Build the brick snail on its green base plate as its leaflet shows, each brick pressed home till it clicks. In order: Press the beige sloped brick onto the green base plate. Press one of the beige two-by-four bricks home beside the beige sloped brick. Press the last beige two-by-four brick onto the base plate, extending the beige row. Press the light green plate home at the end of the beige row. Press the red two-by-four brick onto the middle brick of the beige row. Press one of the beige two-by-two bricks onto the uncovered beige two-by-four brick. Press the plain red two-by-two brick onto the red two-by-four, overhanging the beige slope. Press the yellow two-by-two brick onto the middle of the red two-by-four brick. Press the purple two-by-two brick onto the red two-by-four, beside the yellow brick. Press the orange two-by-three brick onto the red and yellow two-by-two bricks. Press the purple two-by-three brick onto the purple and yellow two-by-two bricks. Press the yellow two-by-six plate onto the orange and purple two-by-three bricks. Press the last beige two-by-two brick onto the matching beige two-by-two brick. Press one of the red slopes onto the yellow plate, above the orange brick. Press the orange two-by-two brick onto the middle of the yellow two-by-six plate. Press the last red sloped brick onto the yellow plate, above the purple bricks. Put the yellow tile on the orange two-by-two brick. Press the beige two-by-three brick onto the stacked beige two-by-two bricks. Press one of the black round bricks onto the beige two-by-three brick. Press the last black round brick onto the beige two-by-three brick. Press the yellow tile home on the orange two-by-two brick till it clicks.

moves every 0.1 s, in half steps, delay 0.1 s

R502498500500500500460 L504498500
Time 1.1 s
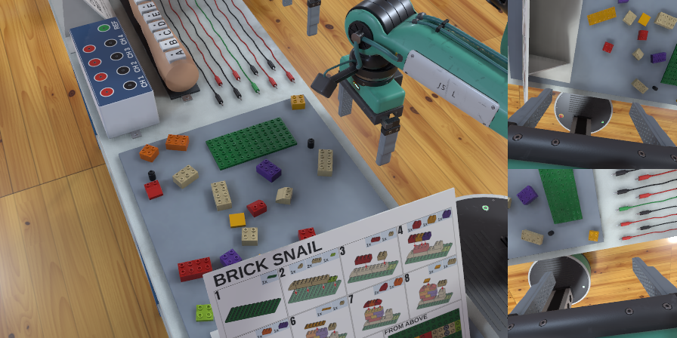C549 R519685523499600500462500593110e567645602 L539672419501600500462500592110e607629357

R503502492500502500460 L508502499
R502510482500502500460 L516506498
R498524462500506500470 L530516495
R495540440500512500500 L543526493
R493552422500516500500 L553532490500500502500
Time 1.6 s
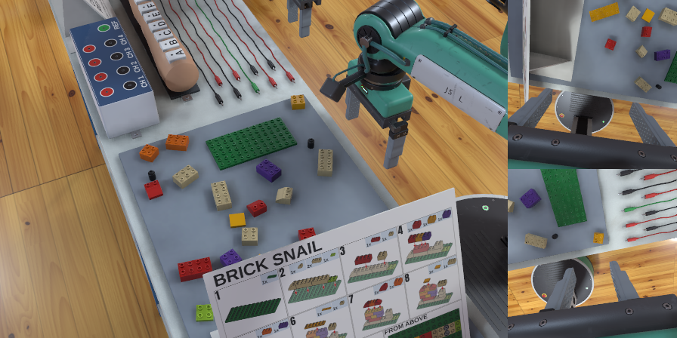C549 R518691515500600500467500594049e562643597 L545676418501600500462500592110e610630352

R490558415500520500500e448480431 L555532492
R490562411500522502500e447482423 L548526495
R490562409500524502500e446488417 L532516496
R490564409498526500500 L518508498
R490562409498528500500
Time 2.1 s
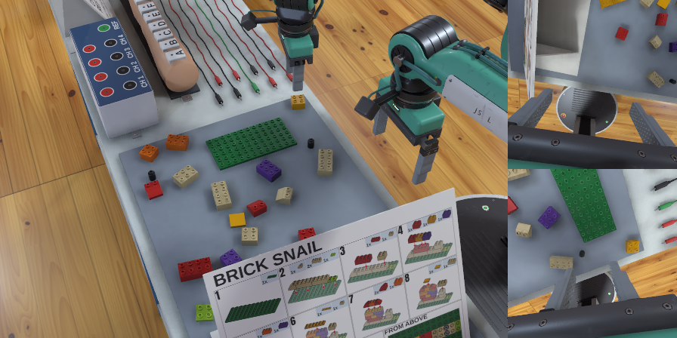C549 R514710488500600501491499600049e548639576 L554682417500600500462500592110e615632346

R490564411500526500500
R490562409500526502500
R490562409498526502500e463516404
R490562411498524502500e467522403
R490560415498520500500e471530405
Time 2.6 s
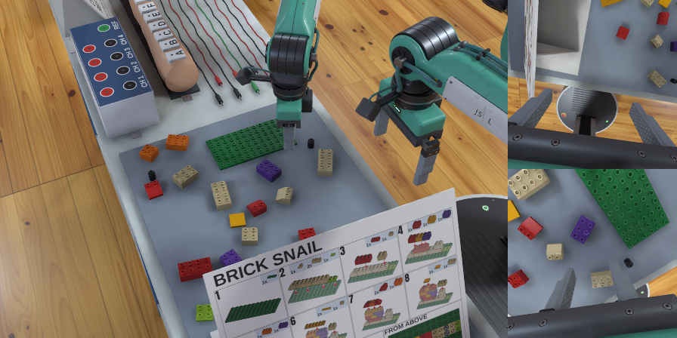C549 R511728463500600501514499599049e536643551 L554682417500600500462500592110e615632346

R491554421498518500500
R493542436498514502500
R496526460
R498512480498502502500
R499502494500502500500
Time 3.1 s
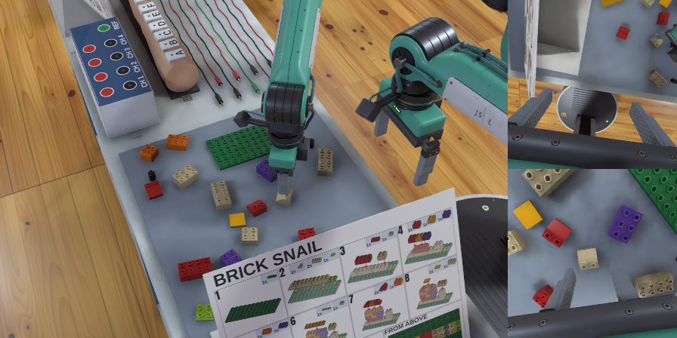C549 R509737451500600500522500598049e533649535 L555682417500600500462500592110e615632346

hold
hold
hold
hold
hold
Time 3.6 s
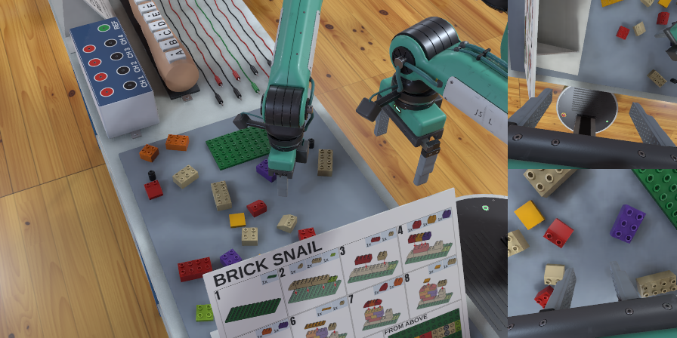C549 R509737451500600500523500597049e533649535 L555682417500600500462500592110e615632346

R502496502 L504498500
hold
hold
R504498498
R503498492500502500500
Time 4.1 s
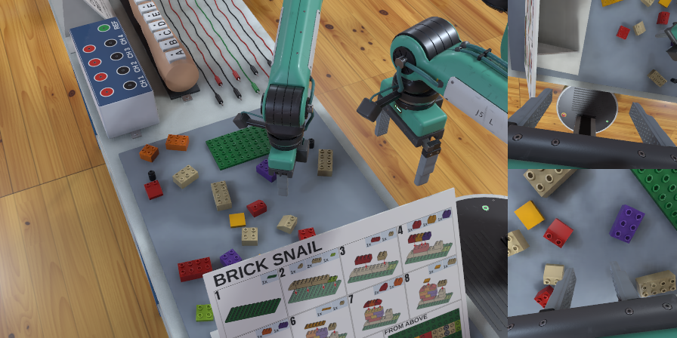C549 R509737451500600500523500597049e533649535 L555682417500600500462500592110e615632346

R504498479500506500500
R503498459500516500500
R504498443500526500500
R503498437500530502500
R505498439500528502500e505500435
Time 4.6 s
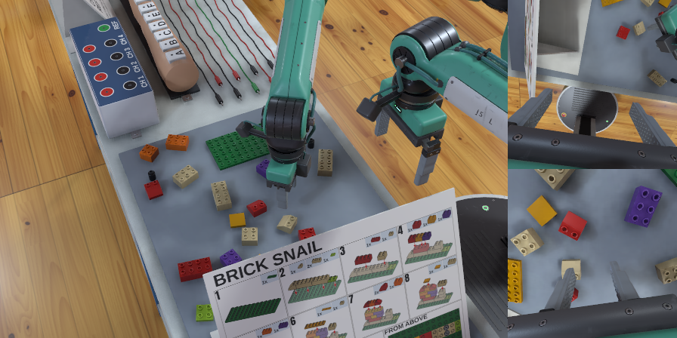C549 R509737439500600501540499592049e532650524 L555682416500600500462500592110e615632346

R505498455500520500500
R503496472498510500500
R501498488498504500500
R502498498
L502498502
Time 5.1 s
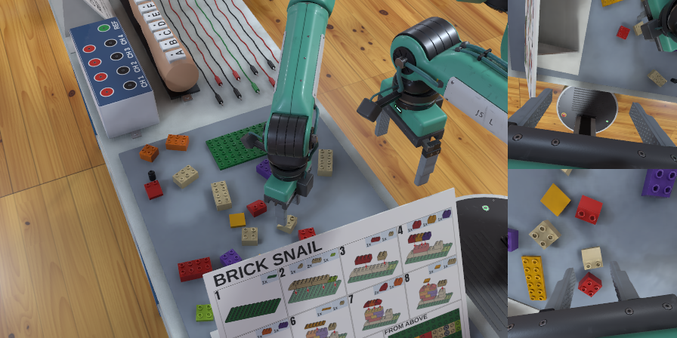C549 R510737432500600500549500587049e533650517 L555682416500600500462500592110e615632346

hold
hold
R502504502
R500510502
R500518502500500502500
R502526502
